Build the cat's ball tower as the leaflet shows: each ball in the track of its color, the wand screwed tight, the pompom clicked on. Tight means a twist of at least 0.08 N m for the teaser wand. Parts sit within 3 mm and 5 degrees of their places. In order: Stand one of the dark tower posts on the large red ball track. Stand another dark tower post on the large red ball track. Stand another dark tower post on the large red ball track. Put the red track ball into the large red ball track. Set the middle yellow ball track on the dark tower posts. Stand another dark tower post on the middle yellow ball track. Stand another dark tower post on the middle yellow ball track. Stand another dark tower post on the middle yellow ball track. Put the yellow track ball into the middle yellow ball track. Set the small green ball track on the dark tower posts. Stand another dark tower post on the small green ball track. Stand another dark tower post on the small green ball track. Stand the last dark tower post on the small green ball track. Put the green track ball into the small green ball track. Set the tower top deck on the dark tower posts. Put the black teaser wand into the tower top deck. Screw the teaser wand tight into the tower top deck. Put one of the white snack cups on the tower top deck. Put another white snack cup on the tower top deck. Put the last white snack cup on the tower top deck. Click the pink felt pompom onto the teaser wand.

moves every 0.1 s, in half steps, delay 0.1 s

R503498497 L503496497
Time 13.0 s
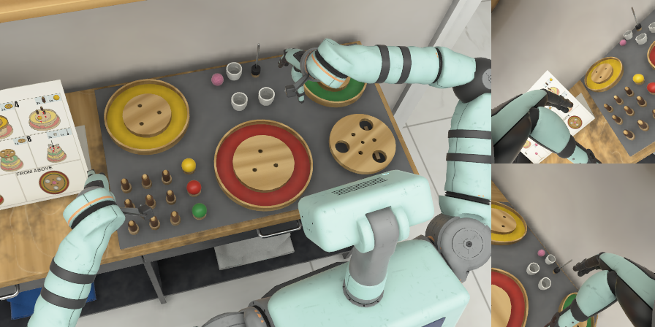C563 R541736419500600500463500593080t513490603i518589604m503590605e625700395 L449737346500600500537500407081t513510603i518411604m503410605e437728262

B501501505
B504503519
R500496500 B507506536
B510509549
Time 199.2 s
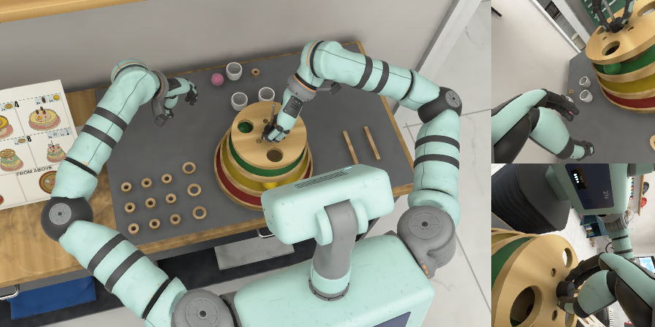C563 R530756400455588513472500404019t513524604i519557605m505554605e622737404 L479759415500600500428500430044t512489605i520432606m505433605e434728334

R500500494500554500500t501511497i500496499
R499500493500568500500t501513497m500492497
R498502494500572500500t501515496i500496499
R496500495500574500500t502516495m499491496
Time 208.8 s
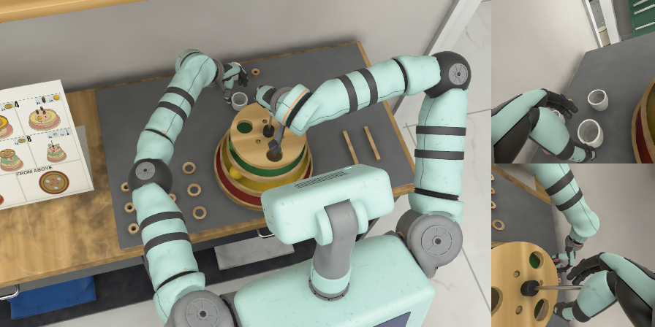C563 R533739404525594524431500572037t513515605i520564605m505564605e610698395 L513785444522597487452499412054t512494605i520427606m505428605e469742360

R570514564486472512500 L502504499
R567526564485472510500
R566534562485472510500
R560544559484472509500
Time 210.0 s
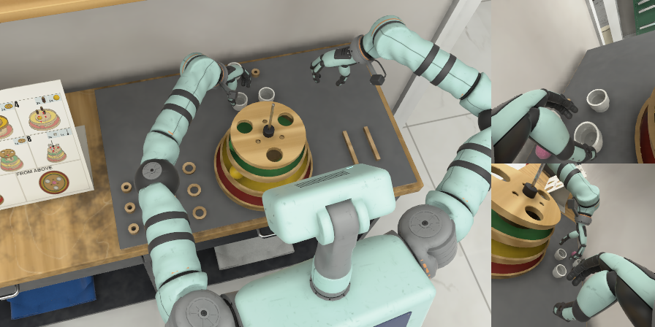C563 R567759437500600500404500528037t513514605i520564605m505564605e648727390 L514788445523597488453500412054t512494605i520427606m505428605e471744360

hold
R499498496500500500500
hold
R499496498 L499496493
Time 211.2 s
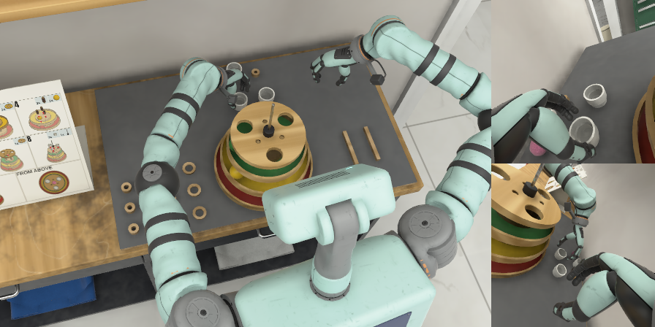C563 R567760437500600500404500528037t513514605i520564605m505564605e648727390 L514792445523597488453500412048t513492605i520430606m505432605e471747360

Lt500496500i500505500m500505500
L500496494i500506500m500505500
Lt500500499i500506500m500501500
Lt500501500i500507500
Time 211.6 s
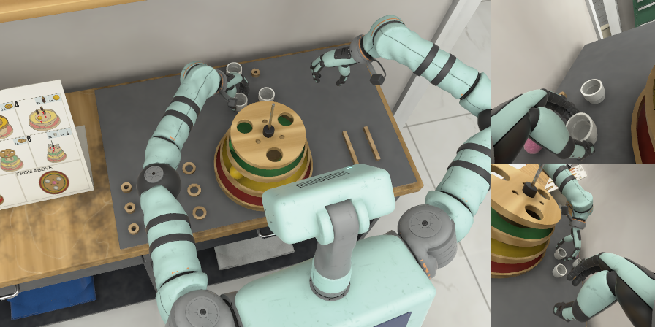C563 R567759437500600500404500528037t513514605i520564605m505564605e648727390 L514795445523597488453500412040t513489605i520435606m505437606e472748360

Lt500499500i499502500m500501500
Lt500493499i499502499m500504499
L499494496t501488499i499502499m500505499
L499486496t501490499i500503499
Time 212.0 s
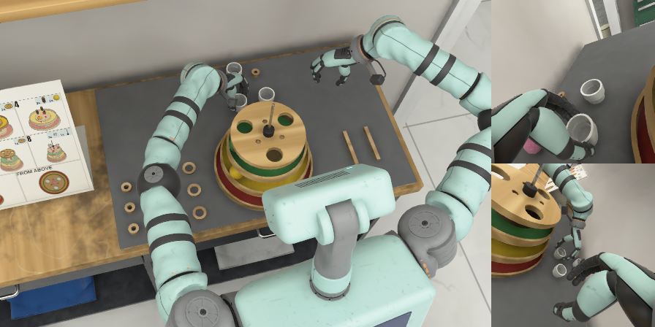C563 R567760437500600500404500528037t513514605i520564605m505564605e648727390 L514795445523597488453500412039t513490605i520438606m505438605e472748360

L499476496t500490499i500505499m500505499
L499462490t500491499e497476503
L501448486e487468500
L500434479
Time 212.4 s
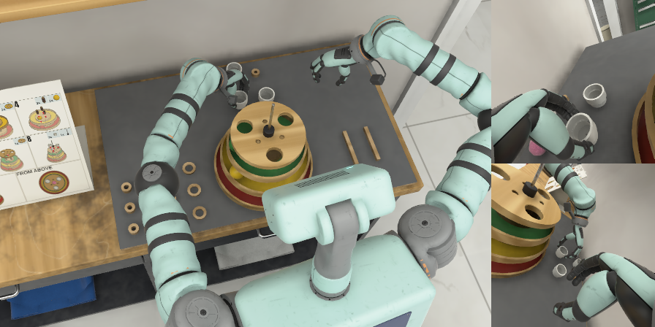C563 R567760437500600500404500528037t513514605i520564605m505564605e648727390 L514790445523597488453500412037t513488604i520438605m505439605e470745360

L498424470
L499410464
L500404460
L502402456
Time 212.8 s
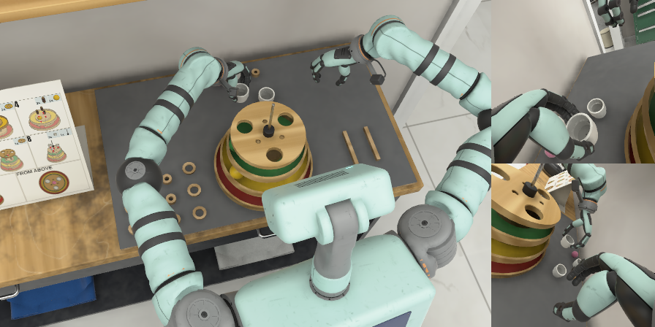C563 R567760437500600500404500528037t513514605i520564605m505564605e648727390 L514774439523597489453500412037t513489604i520438605m505439605e462736357

L502406453e477446483
L500412445e472444474
L501420433e468454472
L502442419e459468464
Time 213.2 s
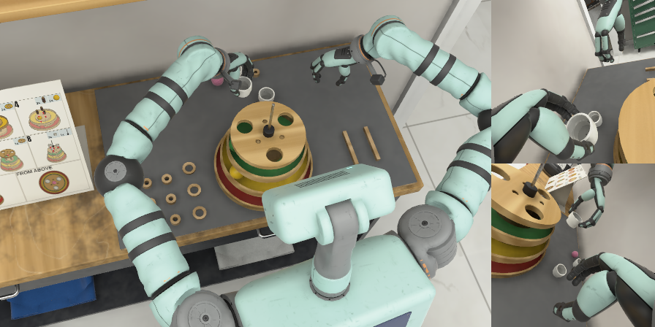C563 R567760437500600500404500528037t513514605i520564605m505564605e648727390 L515755429523597489453500411037t513489604i520438605m505439605e455723352

L502468409e452476456
L502484412
L502496422
L502510446
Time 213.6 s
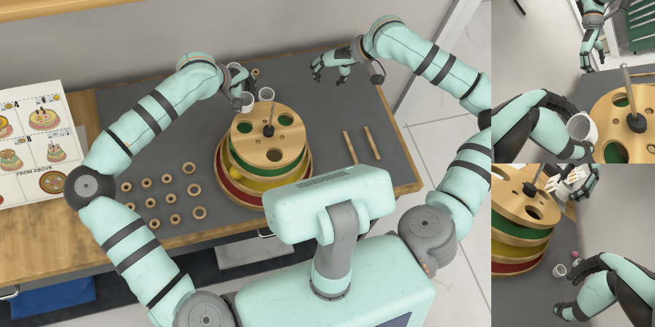C563 R567759437500600500404500528037t513514605i520564605m505564605e648727390 L515747411523597489454501411037t513489604i520438605m505439605e445716342

L501520470
L501516486
hold
hold
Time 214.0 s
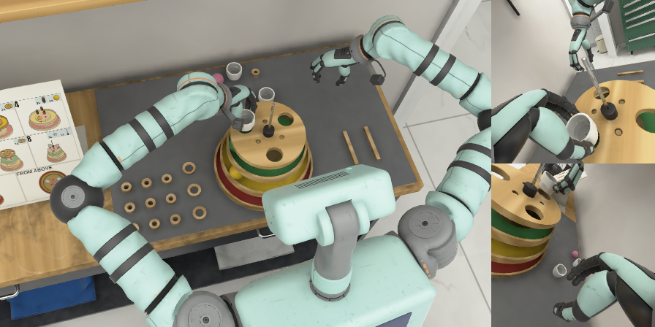C563 R567760437500600500404500528037t513514605i520564605m505564605e648727390 L516750404523597488453500412037t513489604i520438605m505439605e441717338

hold
L500502500503500503500
L501510502505500506500
L502512499504500505500
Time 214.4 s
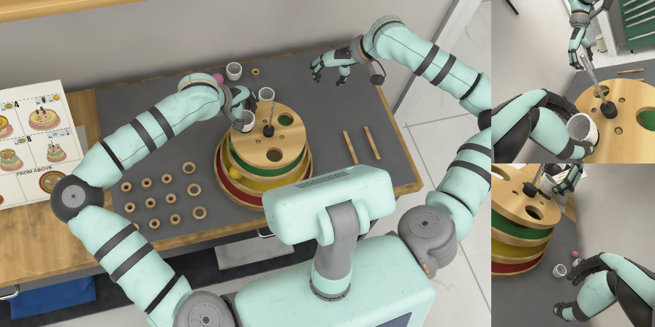C563 R567759437500600500404500528037t513514605i520564605m505564605e648727390 L516751404521597489453500412037t513489604i520438605m505439605e441717338

L500512497
L500510497
L499510498
L497512497
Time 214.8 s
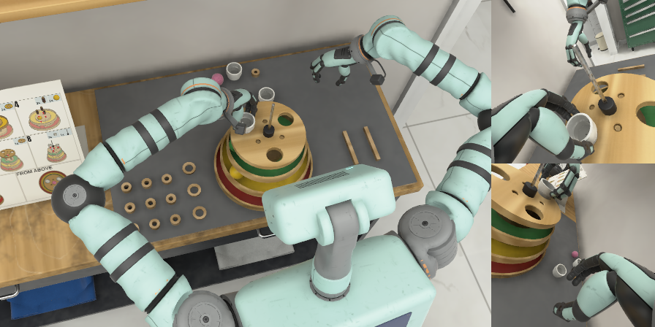C563 R567759437500600500404500528037t513514605i520564605m505564605e648727390 L516754404520598490453501412037t513489604i520438605m505439605e441718339

L499510496
L500504497
hold
hold
hold
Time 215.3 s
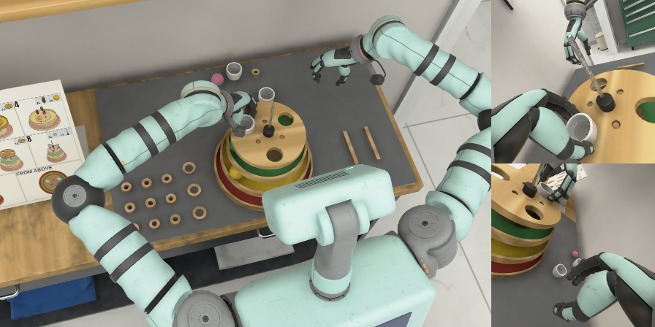C563 R567759437500600500404500528037t513514605i520564605m505564605e648727390 L516756404520598490453501412037t513489604i520438605m505439605e441719339

hold
L499498498
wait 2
R481510503t500497500i500503500m500503500 Lt501493500i499503500m500504499
R462524511500502500500t500492500i500509500m500508500 Lt500498500i500501500m500501500
R448532516500506500500t500492500m500508500 L499496498t500501500i500499500m500499500
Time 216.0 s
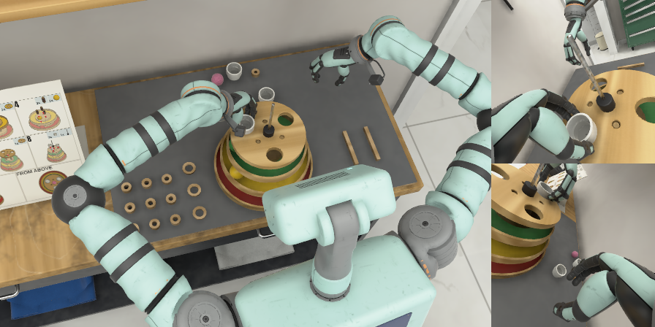C563 R565761438500600500404500528038t513514605i520564605m505565605e647728391 L516756404520598490453501412038t513489605i520438605m505439605e441719339

R439538518 L499492498t500501500i500499500m500498500
R433544520503506500500 L500478497t500502500i500498500m500498500
R430546523503508500500 L497466497t500502500i500497500m500497500
R432546521503506500500 L483466501503504503500t500505500i500493500m500493500
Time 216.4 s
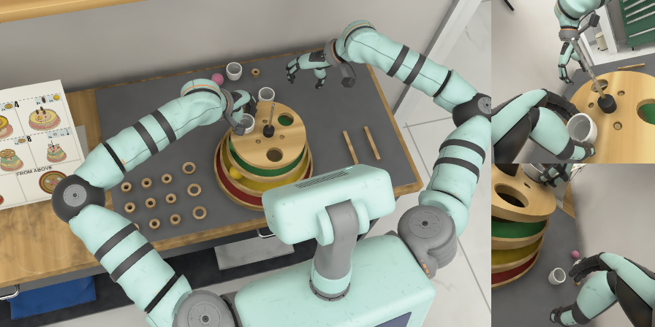C563 R552770442500600499405500531053t513507605i520572605m505572605e636733398 L516755404520598490453501412041t513491605i520437605m505437605e441718339

R433546520501506502500 L464476507504510507500t500504500i500492500m500492500
R439542518501506502500 L442496515505516509500t500501500
R448538516503504500500 L425514519506520510500
R464534510503504500500 L413522521508520512500
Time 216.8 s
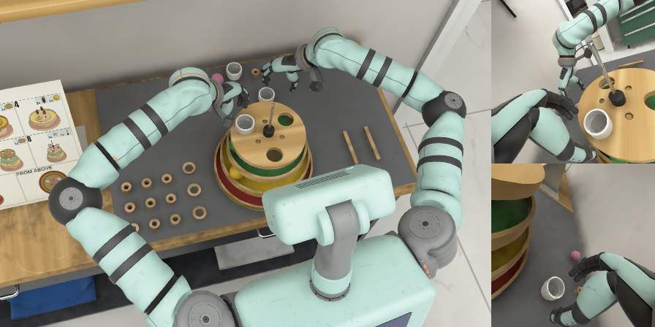C563 R538781448500600499407500536054t513506605i520573605m505573605e623740403 L508751407515599491447501415053t513494605i520429606m505429606e440718337

R481530503 L412524523509520513500
R494516500 L422522519510520512500
R499502498 L430520517509518511500
L444518514508514509500
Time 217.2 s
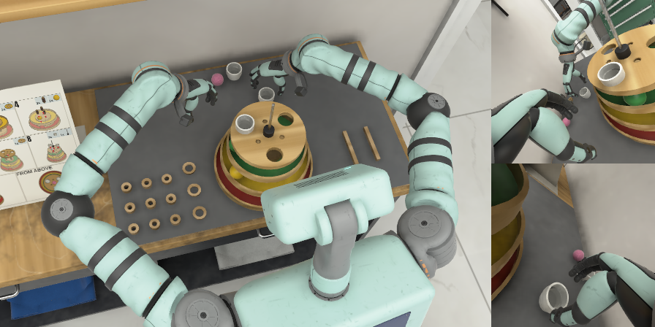C563 R533787449500600500407500537054t513506605i520573605m505573605e618744404 L489756412505600496434501425053t513494605i520428606m505429605e435725334

L457512511505510506500
L477504504
L494500500
L502498499501500502500
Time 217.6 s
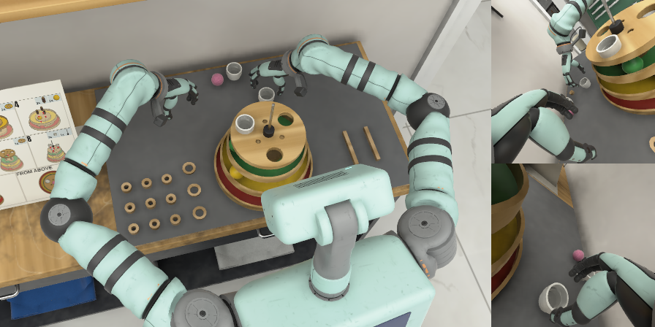C563 R532787449500600500407500537054t513506605i520573605m505573605e618744404 L479760415501600500428500430053t513494605i520428606m505429605e434729333

hold
hold
L500496497
L500494497
L502494499
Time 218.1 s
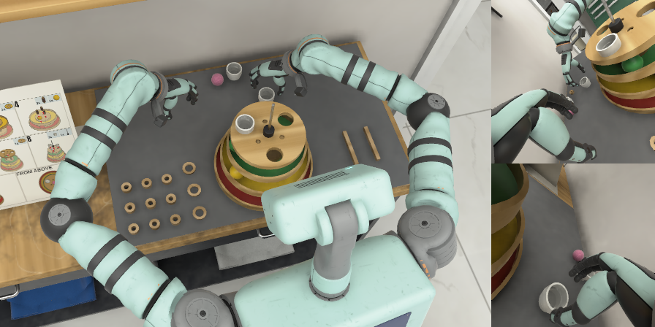C563 R533787449500600500407500537054t513506605i520573605m505573605e618744404 L479760415500600500428500430053t513494605i520428606m505429605e434729333

hold
hold
hold
R500512497t500506500i500494500m500495500
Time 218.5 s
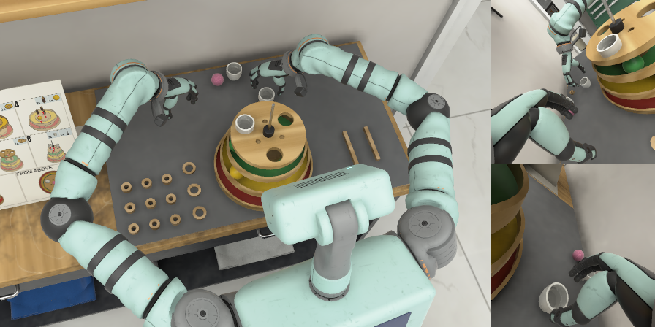C563 R533787449500600500407500537054t513506605i520573605m505573605e618744404 L479759415500600500428500430053t513494605i520428606m505429605e434729334

R502526499
R502530499m500495500
R500528497t500504500i500495500m500495500
R502516496t500504500i500495500m500495500
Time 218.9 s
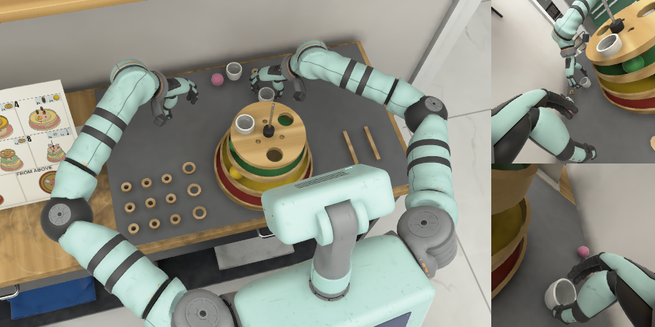C563 R533793449500600500407500537043t513511605i520567605m505568605e618747404 L479759415500600500428500430053t513494605i520428606m505429605e434729334

Rt500504500i500495500m500495500
Rt500499500i500501500m500498500
Rt500504500i500499500
Rt501509499i500497500m500498499
Rm500497499
Rt500509499i500495500m500495499
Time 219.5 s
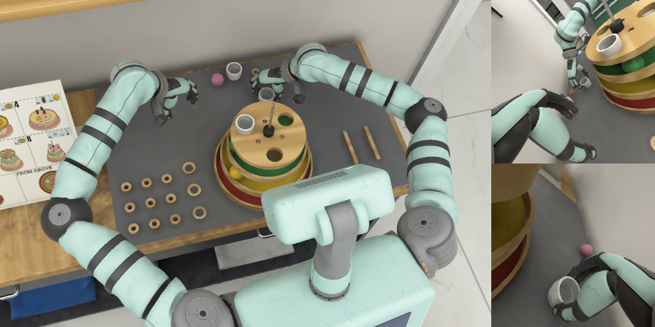C563 R533795449500600500407500537038t513514605i520564605m505564605e618748404 L479759415500600500428500430053t513494605i520428606m505429605e434729334

hold
R500488497i499495499
R500476497
R500462494
R504450489
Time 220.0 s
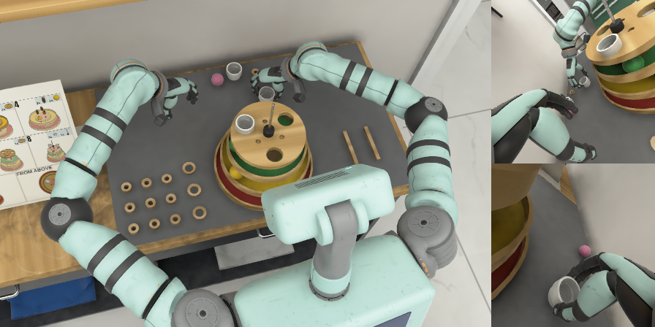C563 R533793449500600500407500537037t513514605i520563605m505564605e618747404 L479759415500600500428500430053t513494605i520428606m505429605e434729334

R505438478e507464502
R505428469
R507418462
R506412458
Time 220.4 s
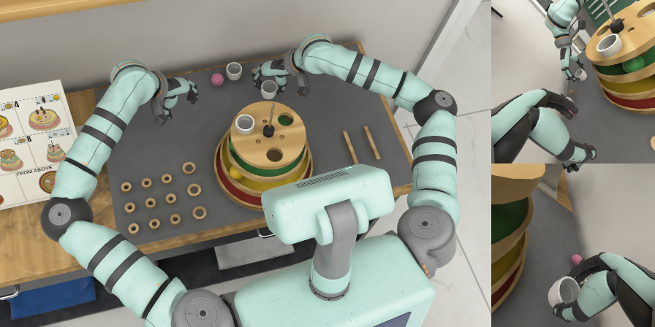C563 R533780445500600501407500537037t513514605i520563605m505564605e621739404 L479759415500600500428500430053t513494605i520428606m505429605e434729334

R507410455
R508410454
R510414447
R511420438
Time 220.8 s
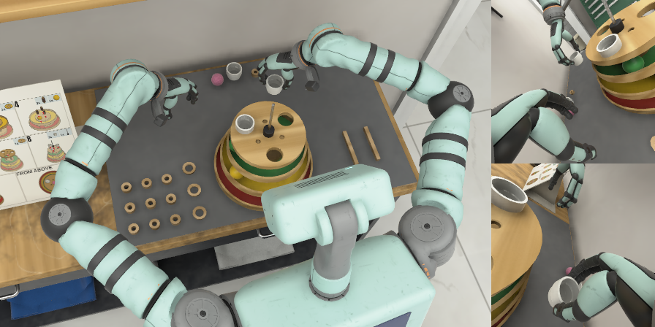C563 R535761436500600501407500538037t513514605i520563605m505564605e625729402 L479759415500600500428500430053t513494605i520428606m505429605e434729334

R512436427
R514454420
R515476422
R513496429
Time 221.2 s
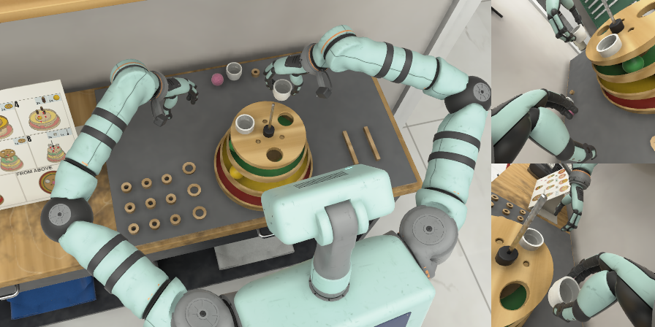C563 R538748421500600501407499538037t512514605i520563605m505564605e630720399 L479759415500600500428500430053t513494605i520428606m505429605e434729334

R509510448
R505518469
R503512485t501509498
R500502494
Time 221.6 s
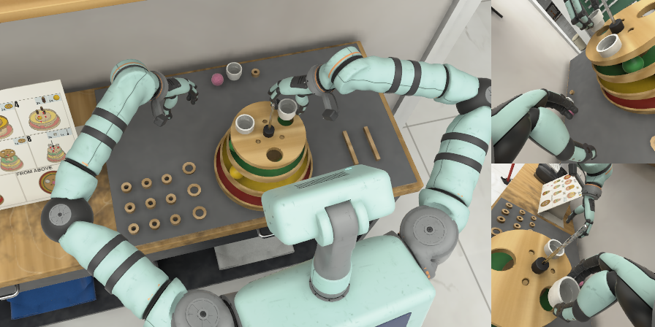C563 R540750410500600501407500538037t512514605i520563605m505564605e634719397 L479759415500600500428500430053t513494605i520428606m505429605e434729334

hold
hold
R500502497
R502510496501500502500
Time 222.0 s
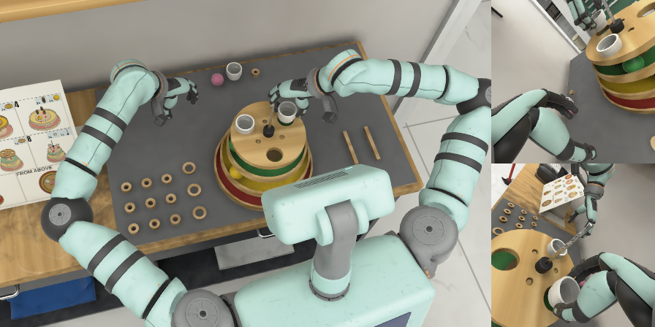C563 R540750409500600500407500537037t513514604i520563605m505564605e634719397 L479759415500600500428500430053t513494605i520428606m505429605e434729334

R502512496
R502510499
R500510500
R500510497
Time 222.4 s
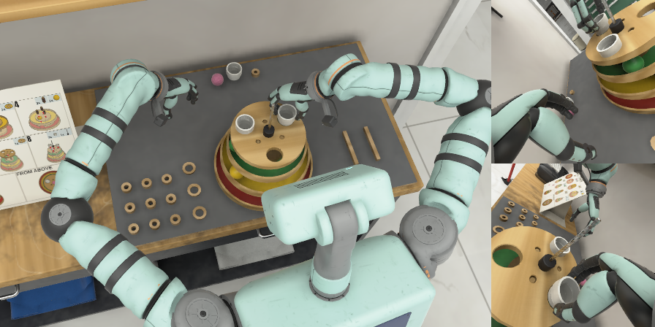C563 R540753409499600501407499537037t513514604i520563605m505564605e635720397 L479759415500600500428500430053t513494605i520428606m505429605e434729334

R500510497
R500510497
hold
hold
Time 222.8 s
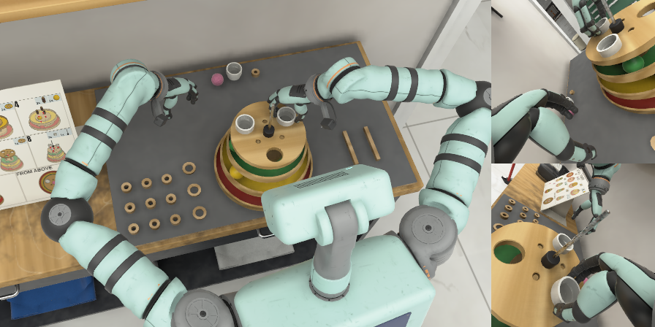C563 R540756409499600501407499537037t513514604i520563605m505564605e635722397 L479759415500600500428500430053t513494605i520428606m505429605e434729334

R500498497
hold
Rt501507500i500497500m500497500
R502496499t500502500i500499500m500499500
R502494499t500499500i500501500m500501500
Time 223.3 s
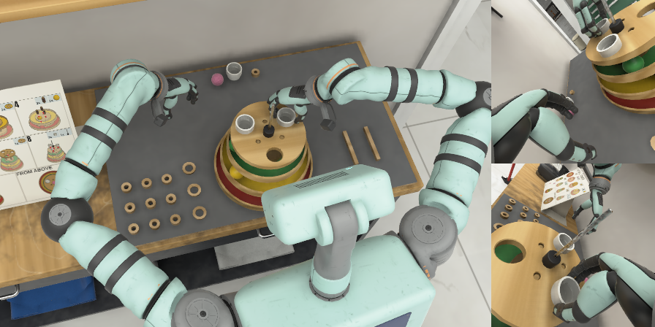C563 R540756409499600501407499537037t513514604i520564605m505564605e635722397 L479759415500600500428500430053t513494605i520428606m505429605e434729334

Rt500499500i500501500m500501500
R500492497t500498500i500502500m500502500
R500478497t500498500i500503500m500503500
R498464501t500495500i500506500m500506500
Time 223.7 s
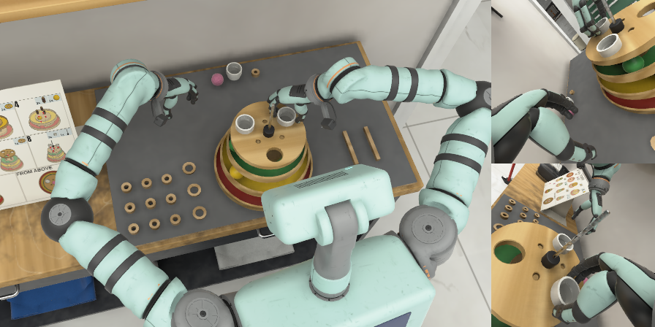C563 R540755409499600501407499537041t513512604i520565605m505566606e635722397 L479759415500600500428500430053t513494605i520428606m505429605e434729334

R492462512502500499500t500495500i500507500m500507500
R485466529504500499500i500505500
R475478550507500496500
R465490569510500497500e449502520
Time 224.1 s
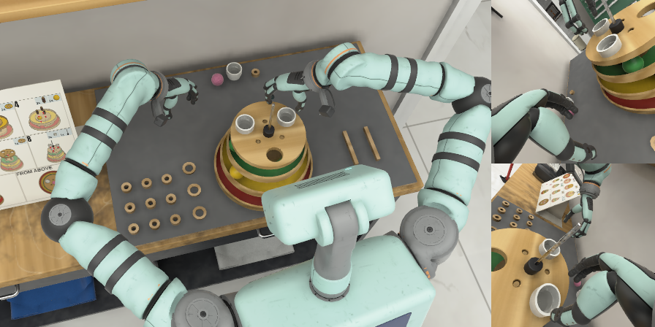C563 R537748414500600503407499537053t513507604i520572605m505572606e632719398 L479759415500600500428500430053t513494605i520428606m505429605e434729334

R459500582510500497500
R457506586510500497500
R458520583513500497500
R459534579513502497500
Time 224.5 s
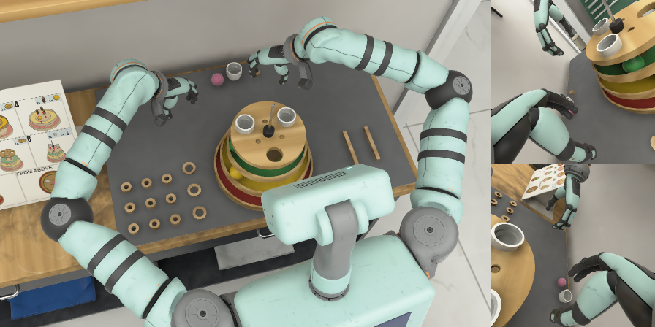C563 R528749433504600509407500537053t513506604i520572605m505573605e620720402 L479759415500600500428500430053t513494605i520428606m505429605e434729334

R463548574513502497500
R467558570513500497500
R469564566513500497500
R470570560513500497500
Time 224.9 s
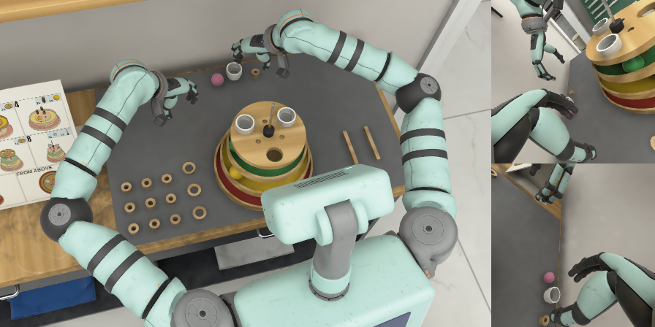C563 R520760450507598516407500537053t513506604i520572605m505573605e607727405 L479759415500600500428500430053t513494605i520428606m505429605e434729334

R471574556513500497500
R473574555513500497500
R476566549513500497500
R480560541510500497500
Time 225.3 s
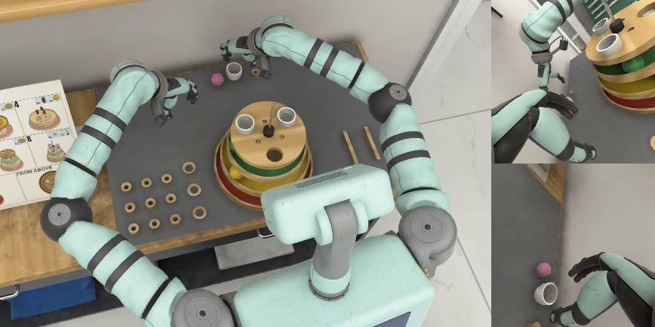C563 R513777463510597524407501537053t513506604i520572605m505573605e594737406 L479759415500600500428500430053t513494605i520428606m505429605e434729334

R486550527509502498500
R493540514
R498522504504500499500
hold
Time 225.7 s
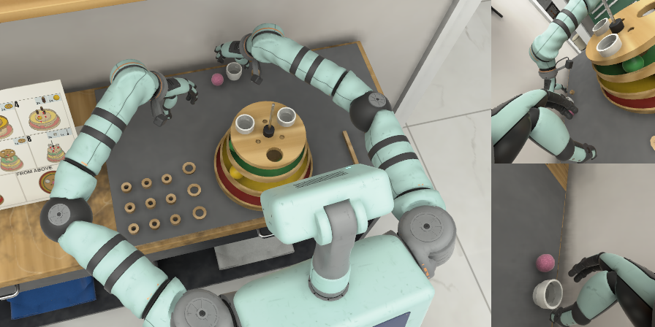C563 R511787469512595528407501538053t513506604i520572605m505573605e585743404 L479759415500600500428500430053t513494605i520428606m505429605e434729334

R503498497
hold
R502500496t500504500i500498500m500497500
R502512496t500506500i500495500m500495500
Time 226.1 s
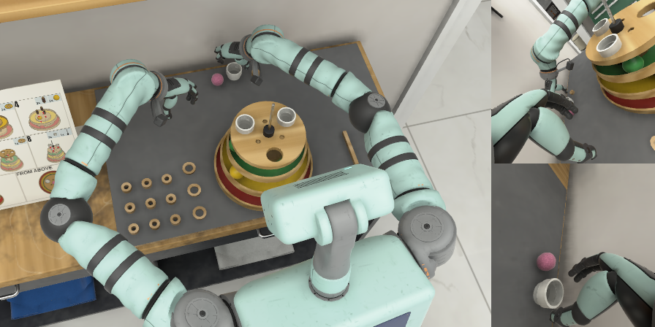C563 R511788469512595529407500538053t513506604i520572605m505573605e585744404 L479759415500600500428500430053t513494605i520428606m505429605e434729334

R502524496m500495500
R502530496t500505500i500495500m500495500
R505528496t500504500i500495500m500495500
R505514496t500499500i500495500m500494500
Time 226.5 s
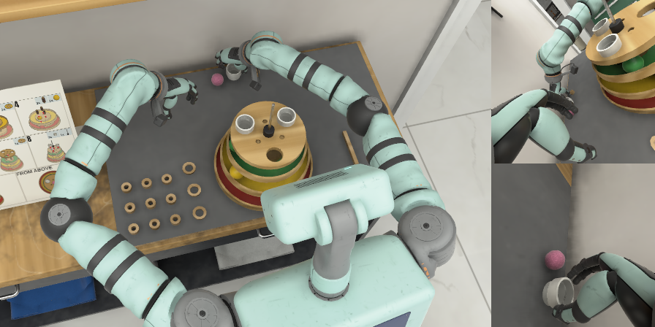C563 R510794469512595529407500538042t513512604i520567605m505567606e584746403 L479759415500600500428500430053t513494605i520428606m505429605e434729334

Ri500498500m500494500
Rt500504500m500499500
Rt501510499i500498499m500499499
Rt501511499
Rt501510499i499496500m500496499
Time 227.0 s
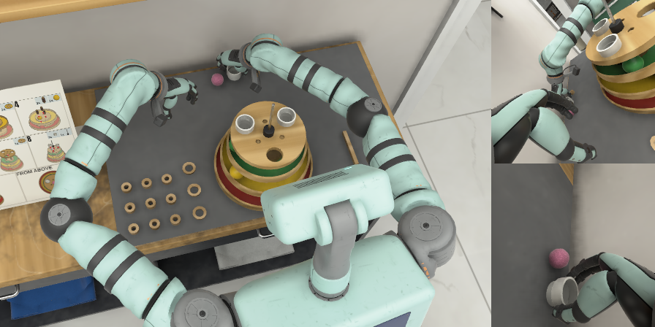C563 R511795469512595529407500538039t513513605i520564605m505564606e584748403 L479759415500600500428500430053t513494605i520428606m505429605e434729334

Ri499495500
R502494496
R502488496
R502476496
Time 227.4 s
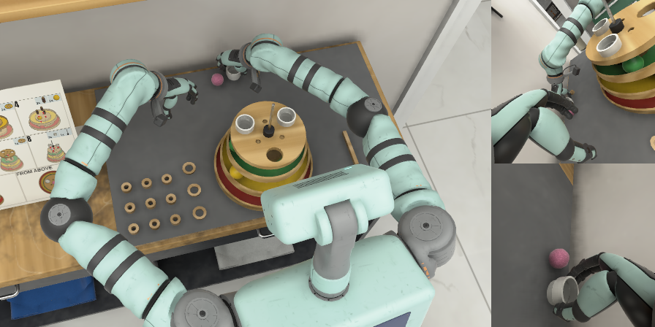C563 R511795469512595529407500538038t513514605i520564606m505564605e585748403 L479759415500600500428500430053t513494605i520428606m505429605e434729334

R501462489e500478503
R499448480500502500500
R496436464498504501500
R491428450498506501500
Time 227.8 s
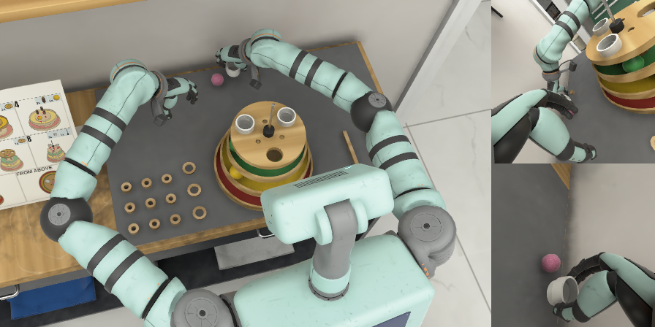C563 R510788467512595529408500538038t513514605i520564606m505564605e586743404 L479759415500600500428500430053t513494605i520428606m505429605e434729334

R489422441500506500500
R488416434500506500500
R486416431499506498500
R486416431499506498500
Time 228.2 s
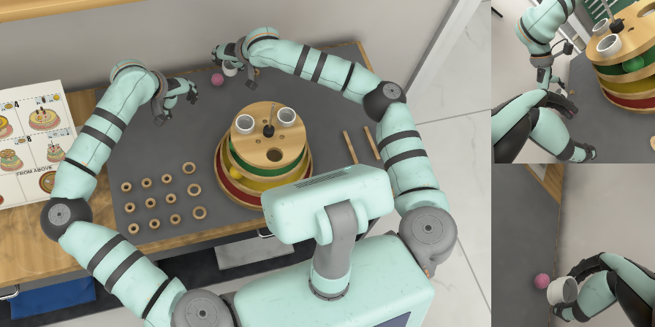C563 R508771455513595529409500542038t513514605i520564606m505564605e591733405 L479759415500600500428500430053t513494605i520428606m505429605e434729334

R487416429500508500500e495442491
R490418427498508501500 Le504494505
R495426420497506500500
R500434413499506498500
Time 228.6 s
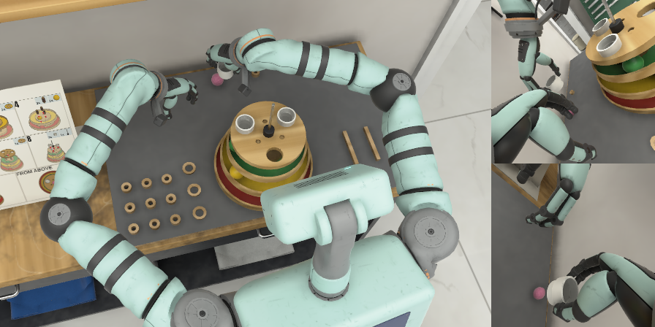C563 R505754440514595528412499547038t513514605i520564606m505564605e592721403 L479759415501600500428500430053t513494605i520428606m505429605e434728334

R506448405499506498500
R513464397497506500500
R520478397499508498500
R525488397499508498500
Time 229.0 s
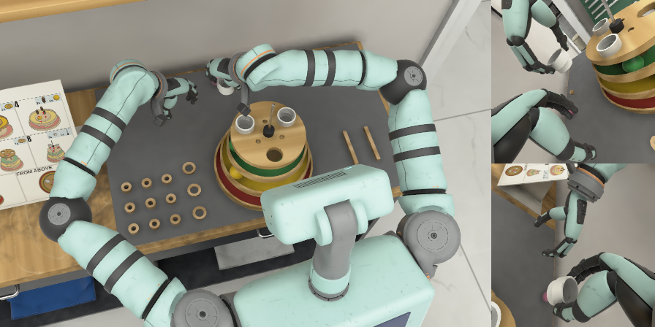C563 R506743420515595527414500551038t513514605i520564606m505564605e593710400 L479759415500600500428500430053t513494605i520428606m505429605e434727333

R533496396497506500500
R541500400497506500500
R554504412499506498500
R570510428499508498500
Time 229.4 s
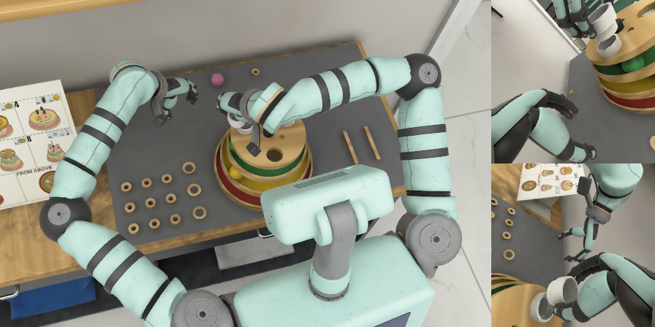C563 R513742397517595526417499555038t513514605i520564606m505564605e596700397 L479759415500600500428500430053t513494605i520428606m505429605e434728333

R576516451
R573520472497506497500
R554524486
R532526491t499508499
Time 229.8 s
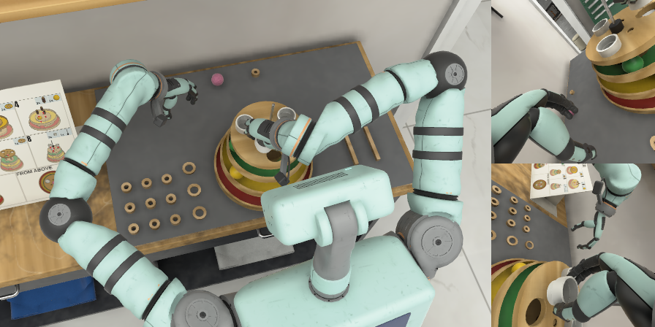C563 R528746386518595526419499559038t513514605i520564606m505564605e606695394 L479759415500600500428500430053t513494605i520428606m505429605e434728334

R515516496
hold
hold
hold
